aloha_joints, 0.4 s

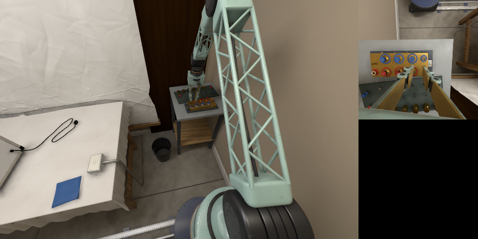R joints 7 55 90 0 36 2, 886 -108 106, 0 0 -100, 16 99 0, 31. Torso joints 254. Camera 54 194 859, 63 -13 -77, -20 -98 0
[0.126, 0.954, 1.569, 0.000, 0.623, 0.033, 0.18, 0.254]

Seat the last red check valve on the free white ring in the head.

[0.063, 1.051, 1.338, 0.000, 0.752, 0.094, 0.18, 0.254]
